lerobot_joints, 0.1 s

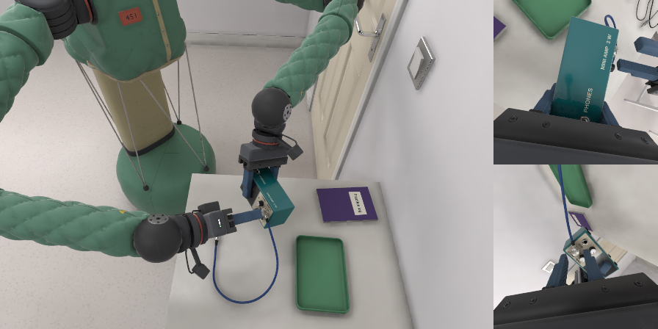R joints 74 55 -76 95 -42 41 -125, 874 -200 156, 25 90 -34, -55 -16 -82, 30. L joints 90 25 -93 99 79 -60 66, 816 -121 111, 28 -40 -87, -25 -91 34, 60. Torso joints 573. Camera 1129 -456 808, -44 42 -79, 67 74 1
{"right_j1.pos": 73.5, "right_j2.pos": 55.3, "right_j3.pos": -76.2, "right_j4.pos": 95.0, "right_j5.pos": -42.3, "right_j6.pos": 40.8, "right_j7.pos": -124.6, "right_grip.pos": 27, "left_j1.pos": 90.3, "left_j2.pos": 24.9, "left_j3.pos": -92.7, "left_j4.pos": 99.3, "left_j5.pos": 78.7, "left_j6.pos": -59.5, "left_j7.pos": 65.8, "left_grip.pos": 54, "t1.pos": 572.5}

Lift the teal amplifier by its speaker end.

{"right_j1.pos": 73.3, "right_j2.pos": 54.8, "right_j3.pos": -76.1, "right_j4.pos": 94.8, "right_j5.pos": -42.4, "right_j6.pos": 40.4, "right_j7.pos": -124.7, "right_grip.pos": 27, "left_j1.pos": 90.3, "left_j2.pos": 24.9, "left_j3.pos": -92.7, "left_j4.pos": 99.4, "left_j5.pos": 78.4, "left_j6.pos": -59.4, "left_j7.pos": 65.9, "left_grip.pos": 45, "t1.pos": 572.6}
